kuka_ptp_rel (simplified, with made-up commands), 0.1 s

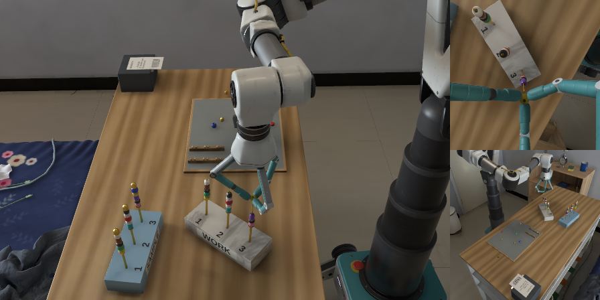R joints 70 6 -85 102 71 -97 -71, 456 151 958, 0 0 -100, -97 26 0, 10, tips 0 -12 167, 9 5 167, -10 6 167. Torso joints 460. Base. Camera 552 836 1729, -4 -75 -66, -100 9 -4

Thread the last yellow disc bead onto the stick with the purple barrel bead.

PTP_REL {A1 -0.14, A2 0.03, A3 -0.15, A4 -0.07, A5 -0.18, A6 0.16, A7 -0.06}
GRIP(0.0)
